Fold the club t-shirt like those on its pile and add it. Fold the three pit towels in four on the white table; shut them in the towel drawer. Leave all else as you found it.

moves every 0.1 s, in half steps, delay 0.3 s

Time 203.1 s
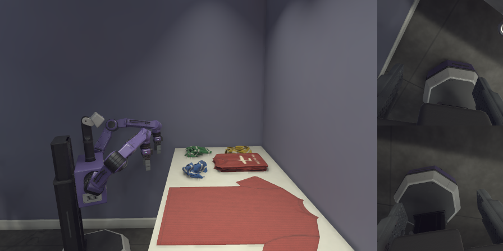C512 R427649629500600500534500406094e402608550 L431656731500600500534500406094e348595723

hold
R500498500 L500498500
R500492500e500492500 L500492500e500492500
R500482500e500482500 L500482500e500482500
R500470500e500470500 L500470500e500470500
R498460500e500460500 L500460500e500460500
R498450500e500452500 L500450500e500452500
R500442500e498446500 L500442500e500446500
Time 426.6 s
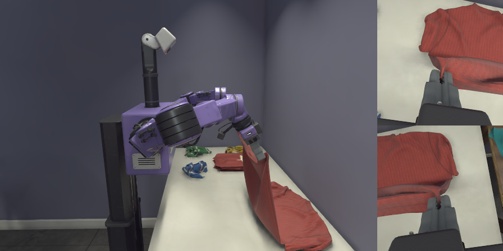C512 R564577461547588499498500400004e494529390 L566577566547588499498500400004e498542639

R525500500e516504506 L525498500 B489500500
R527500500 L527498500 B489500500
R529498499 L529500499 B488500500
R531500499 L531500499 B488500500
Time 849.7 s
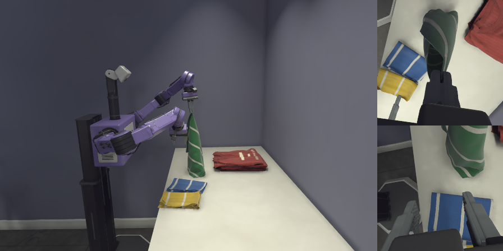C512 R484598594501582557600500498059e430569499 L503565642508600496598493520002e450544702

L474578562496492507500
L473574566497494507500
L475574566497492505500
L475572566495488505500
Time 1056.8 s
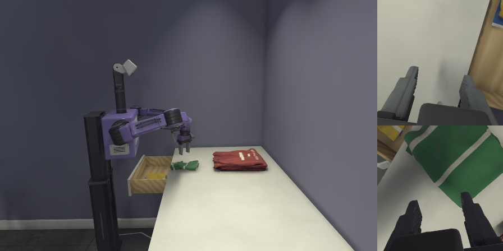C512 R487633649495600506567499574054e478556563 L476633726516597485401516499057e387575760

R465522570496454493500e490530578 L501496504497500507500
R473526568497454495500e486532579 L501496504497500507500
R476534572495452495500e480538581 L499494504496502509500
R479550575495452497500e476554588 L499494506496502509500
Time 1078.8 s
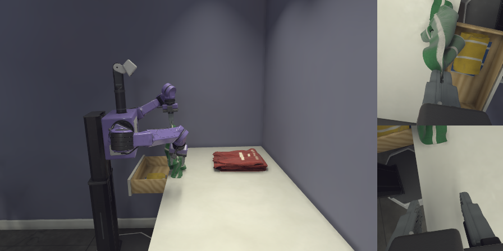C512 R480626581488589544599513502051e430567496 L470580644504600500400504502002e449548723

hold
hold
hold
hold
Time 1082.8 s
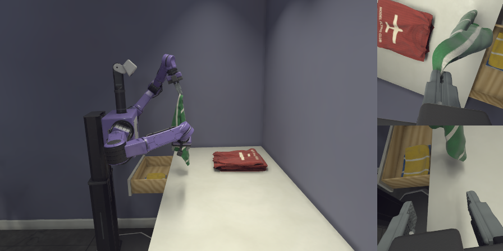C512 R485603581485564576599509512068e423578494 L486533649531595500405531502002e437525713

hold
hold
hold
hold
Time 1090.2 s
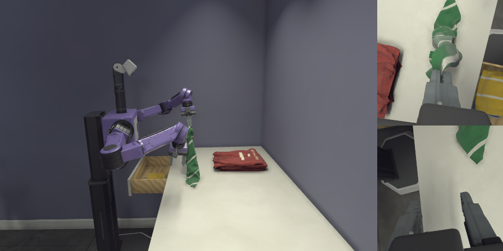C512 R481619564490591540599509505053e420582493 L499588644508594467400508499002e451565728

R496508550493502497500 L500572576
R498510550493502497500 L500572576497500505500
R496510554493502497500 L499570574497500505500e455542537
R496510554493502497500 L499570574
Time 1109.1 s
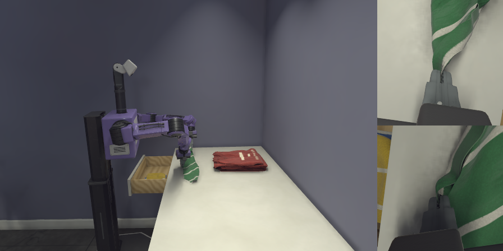C512 R483660664488591541596500528002e480568569 L500643709499590457400500502002e419589754

R498420476479526499500 L496460491518500500500
R498420476479526499500 L496458491516500500500
R498418476482524500500e471432499 L493458489515500501500
R498418476484524500500e472440494 L491456488513500501500
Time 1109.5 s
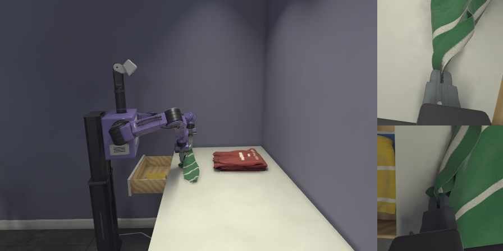C512 R482648660495595532599500515002e478556570 L499637707499595468400500502002e421587753

R498418476485522499500 L491456488513500501500
R499420478485520499500 L491456488512500499500
R500432482488516501500 L493466489510500500500
R499450488490512500500 L494474493
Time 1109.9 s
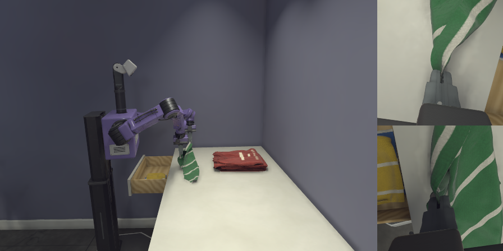C512 R482634656499598522600501501002e473543570 L498630706499597476400500502002e422584753

R500472492
hold
L500498500
hold
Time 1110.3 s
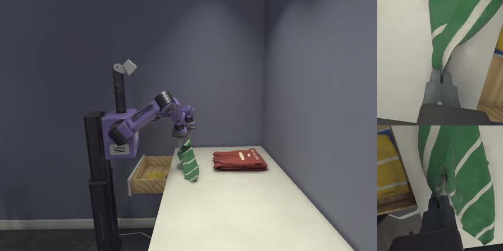C512 R482622653501599515600500490002e468535569 L497624704500598482400500502002e424581753

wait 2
R500496500 L500496498502500500500
R500482492500498500500 L499484494
R500464484498498500500 L495468487504500501500e509496496
R497440472496496501500 L490448476506500501500
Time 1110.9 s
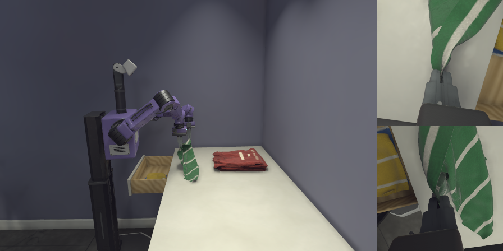C512 R482621653502599514599500489002e467534569 L497623704500598482400500502002e424580753

R497422462494494499500e480474460 L486432468508500500500
R495412454494494499500 L483422463508502500500
R494408450492494502500 L478418460508500500500
R494408450492492502500 L476418458506500501500
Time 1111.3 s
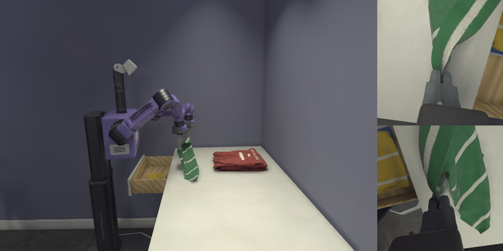C512 R482617651501599513600500490002e466532566 L497620703500599484400500502002e425579752

R494410450492492502500 L475418457508500500500
R494410448492492500500e467476456 L473420457509500502500
R493410446e467478456 L473420455
R491410445494496501500e465480455 L470420454506500501500
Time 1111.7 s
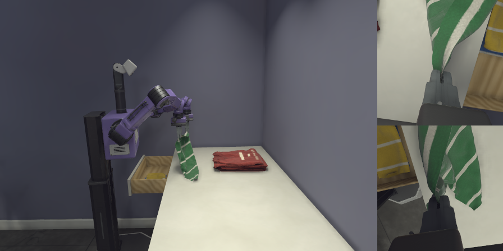C512 R482601643501600509600500494002e461527558 L493606696500599489400500502002e428573750

R489412443496498501500e463478455 L470420450
R485412444e461480456 L468422450
R482414443 L465422449502500501500
R478416443498500500500 L463422447
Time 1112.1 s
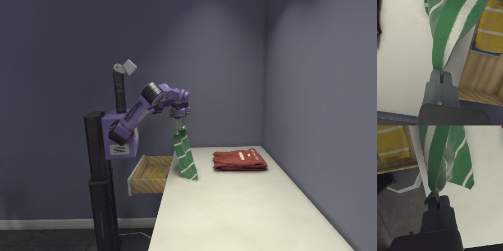C512 R481586634500600506600500498002e456523551 L489592688500600493400500502002e432564747

R474418442 L458424446502500501500e507442470
R472420441 L456426445e505444470
R467424438498500500500 L450432444502500500500e501444469
R458434438e466502453 L441440444e495444472
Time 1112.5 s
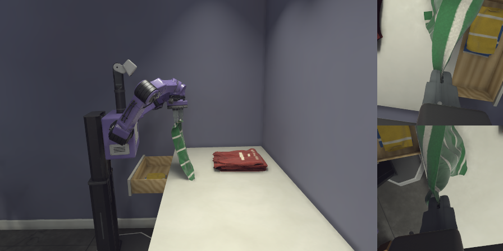C512 R478573626500600505600500498002e449520543 L484581681500600495400500502002e433554743

R448446438e479516447 L431450444502500501500e490448476
R437458441e487526444 L423458446e487454479
R429468445498500500500e489528447 L421468451e484460483
R434480458e494526458 L432478463e484472492
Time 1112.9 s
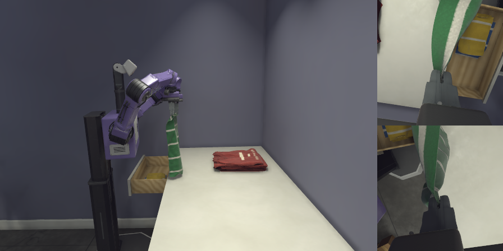C512 R473560616500600505600500498002e441518535 L477569672500600496400500502002e434545738

R446488474e502520473 L445488476
R468494487e503512487 L469496489
Re503506495
L498500500
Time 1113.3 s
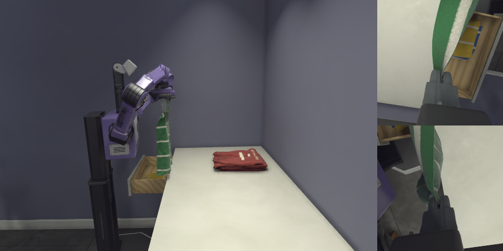C512 R462553605501600504600499498002e439523526 L463561662500600497400500501002e431538735

R500502500
hold
hold
hold
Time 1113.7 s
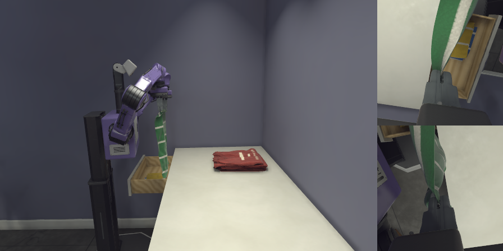C512 R458552604500600504600500498002e439524524 L459561661499600497400499502002e430536735

hold
L500500500
hold
hold
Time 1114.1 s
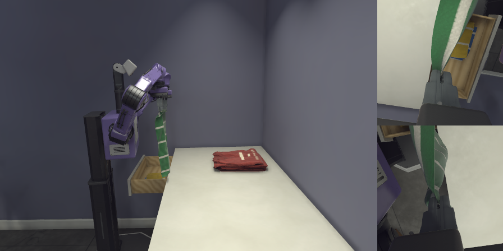C512 R457552604500600504600500498002e439524524 L459561661499600497400499502002e430536735

hold
hold
hold
hold
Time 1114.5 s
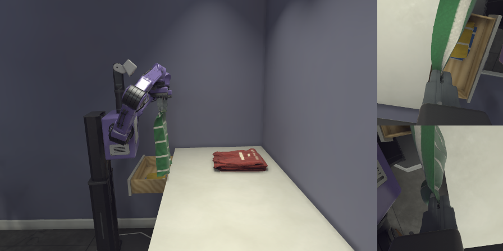C512 R458552604500600504600500498002e439524524 L459561661499600497400499502002e430536735

hold
hold
hold
hold
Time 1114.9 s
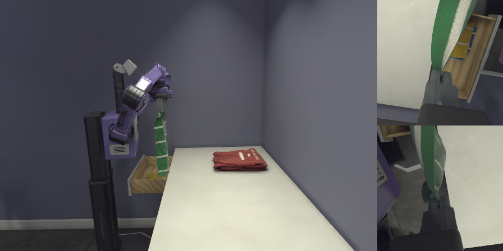C512 R458552604500600504600500498002e439524524 L459561661499600497400499502002e430536735

hold
hold
hold
hold
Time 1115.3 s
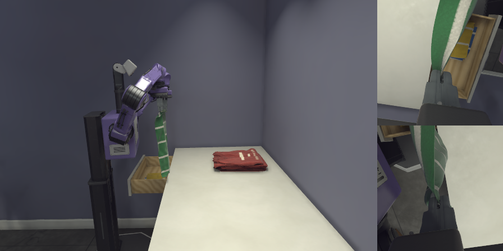C512 R458552604500600504600500498002e439524524 L459561661499600497400499502002e430536735

hold
hold
hold
hold
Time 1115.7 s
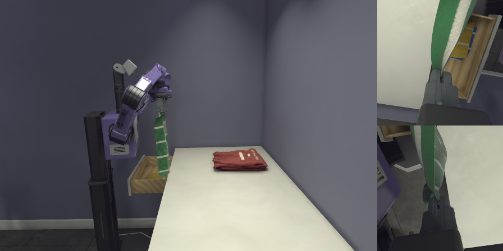C512 R458552604500600504600500498002e439524524 L459561661499600497400499502002e430536735

hold
hold
hold
hold
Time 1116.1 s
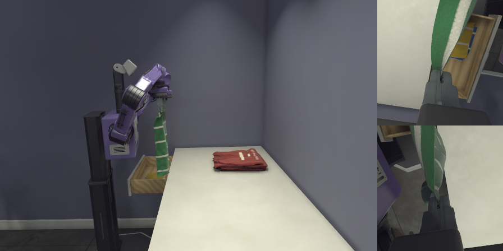C512 R458552604500600504600500498002e439524524 L459561661499600497400499502002e430536735

hold
hold
hold
hold
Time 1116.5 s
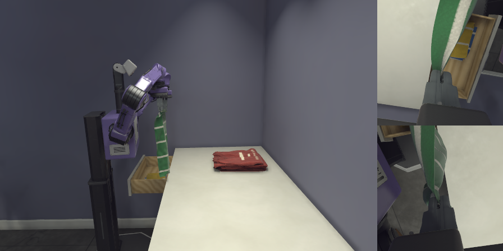C512 R458552604500600504600500498002e439524524 L459561661499600497400499502002e430536735

hold
hold
hold
hold
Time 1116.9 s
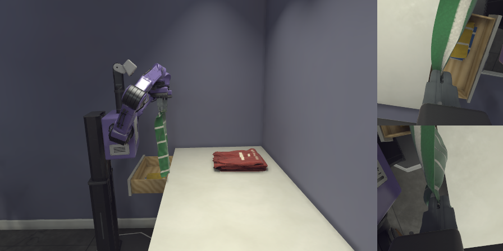C512 R458552604500600504600500498002e439524524 L459561661499600497400499502002e430536735

hold
hold
hold
hold
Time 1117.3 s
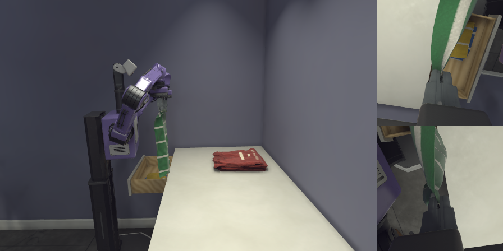C512 R458552604500600504600500498002e439524524 L459561661499600497400499502002e430536735

hold
R485508497 L486508501
R471520492 L472518503
R465544492 L466540502
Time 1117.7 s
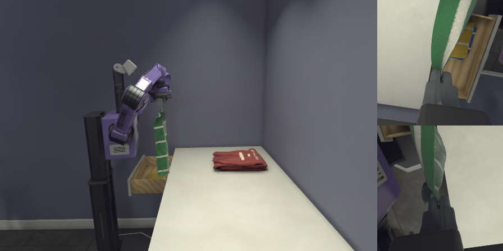C512 R458552604500600504600500498002e439524524 L459561661499600497400499502002e430536735

R468564493 L467562502
R481582496 L480582501500502500500e510544524
R497588497 L498588500e517550521
R526572498 L527572500e525544509
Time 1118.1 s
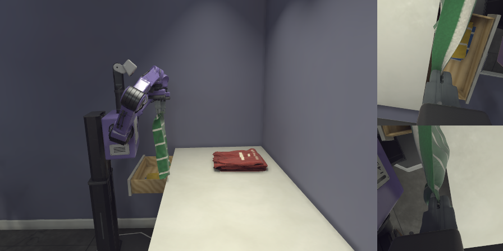C512 R453557603500600503600500498002e438526522 L455565661500600497400500501002e429538737

R553550498 L553550500e530534497
R576528498 L574528499e534524488
R588516498 L588516498e537518481
R594510498 L594512498e538516477
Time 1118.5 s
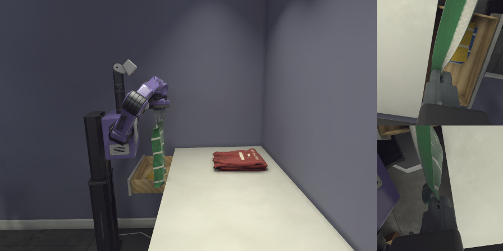C512 R454570602500600503600500498002e441530519 L455578661500600497400500502002e431545740

R596510498 L596510498e541518472
R596514498 L597512500
R596516498e537520518 L597516500
R596520498e540522519 L596520498
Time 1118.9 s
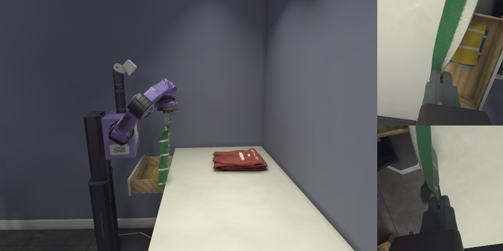C512 R468573602500600504600500498002e446533520 L470581661499600497400499502002e437548737

R594524498e540524521 L594524498
R592530499 L594530498
R590536497 L590536499
R584544499 L586544498499500496500
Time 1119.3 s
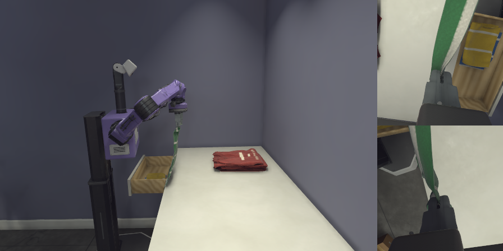C512 R484576602500600503600501498002e452536523 L485584660499600497400499502002e444551732

R580552497 L580552497e531544474
R574562499 L573562497501500494500e529554477
R570568500 L567568498
R562574500 L562574500501500494500
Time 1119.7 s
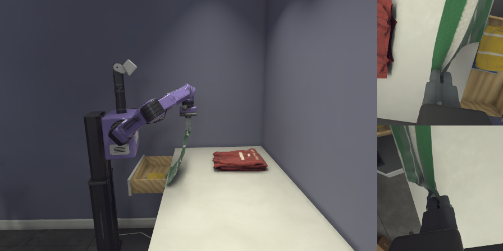C512 R499582601499600503600501498002e458540527 L500590660500600497400500502002e450556727

R555578499e532546513 L555578499
R547582499 L547582499499498494500
R539584501 L541584499e513558487
R529572499 L529572499499500496500
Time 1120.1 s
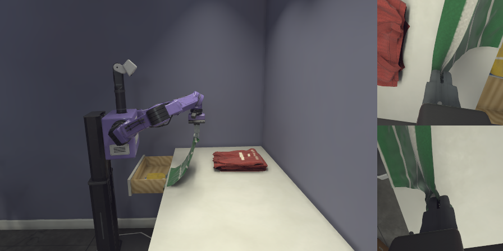C512 R511594601500600503600501498002e464546529 L512602660502600497400502502002e455564722

R516554500 L518554500
R508530500 L508530500
L502514500500500498500
hold
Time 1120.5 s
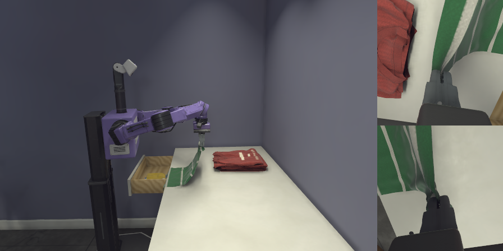C512 R517607601500600503600500498002e468553531 L518615660504600497400504502002e457573720

hold
hold
hold
hold
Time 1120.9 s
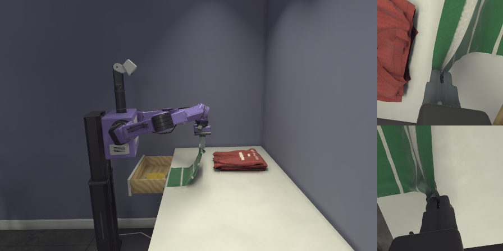C512 R518609601500600504600500498002e469555531 L519618660505600496400505502002e457576720

R498500500
hold
R502496500 L502494500
R508486498 L506484499
R516472496 L514472497500500498500
R522456497e501488512 L522458497
R526450496e502486516 L526452496501500496500
R522456497e504488516 L524456496
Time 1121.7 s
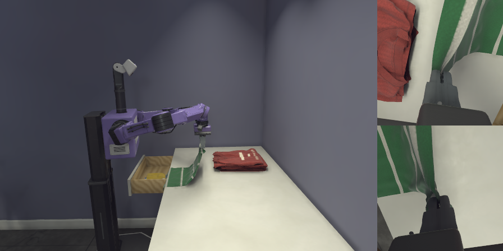C512 R518609601500600504600500498002e469555531 L519618660505600496400505502002e457575720

R516468498 L518466498
hold
R504492499 L504492499
hold
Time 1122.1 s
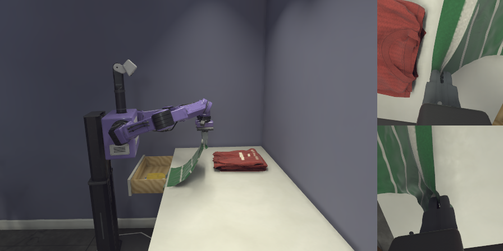C512 R522602600500600504600500498002e469552533 L523610659507600496400507502002e459571717

hold
hold
hold
hold
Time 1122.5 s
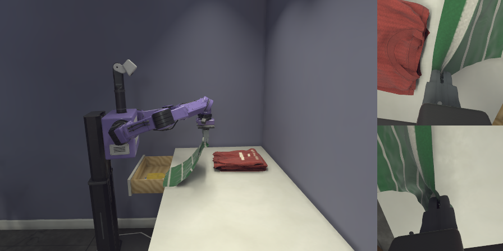C512 R523600600500600504600500498002e469552534 L524608659507600497400507502002e459570716

hold
hold
hold
hold
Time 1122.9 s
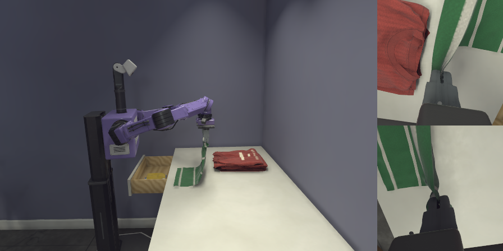C512 R523600600500600504600500498002e469552534 L524608659507600497400507502002e459570716

hold
hold
hold
hold
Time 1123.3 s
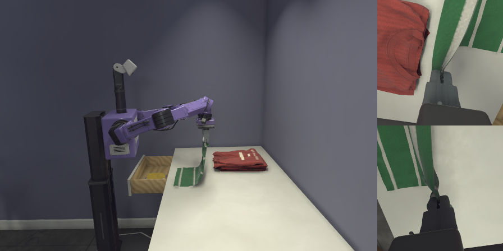C512 R523600600500600504600500498002e469552534 L524608659507600497400507502002e459570716

hold
hold
hold
hold
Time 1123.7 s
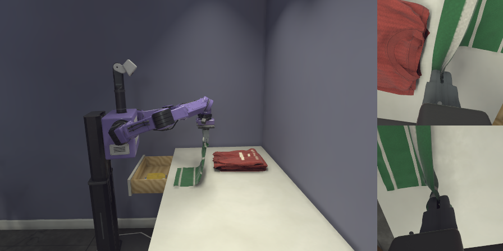C512 R523600600500600504600500498002e469552534 L524608659507600497400507502002e459570716

hold
hold
hold
hold
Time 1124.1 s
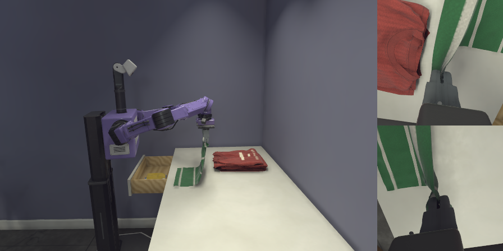C512 R523600600500600504600500498002e469552534 L524608659507600497400507502002e459570716

hold
R506512499 L506512499
R512526497 L514526497500500498500
R519548495 L521546493e505534488
R521562493 L525560492499500496500
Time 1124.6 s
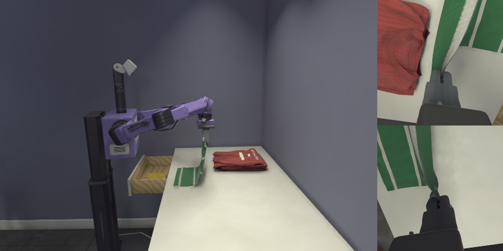C512 R523600600500600504600500498002e469552534 L524608659507600497400507502002e459570716

R523572492500500498500 L524572490
R519574491499500496500 L520574491501500496500
R510574491501500494500e503536485 L512574491501500496500
R498570490501500494500e499536480 L500568492e498540500
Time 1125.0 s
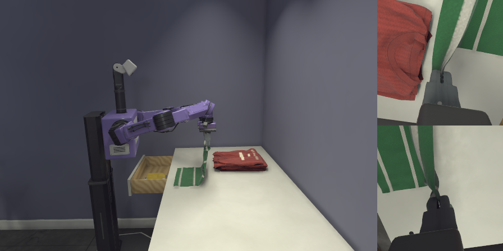C512 R525606600500600504600500498002e470555534 L527614658508600496400508502002e460574714

R473554492501500494500e491526469 L478552493
R449536494e483514463 L456534496
R429522496e478506460 L440520498
R421518498500502498500 L432516498
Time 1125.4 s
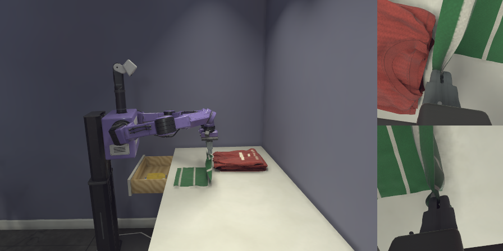C512 R528618598502600503600498498002e471560533 L530627657510599497400510502002e461580712

R423520498499502496500 L434518497500500498500
R426526499501500494500 L438524498499500496500
R430532500501500494500 L442528497499500494500e476516539
R432536500500500492500 L444530499500500492500e477518534
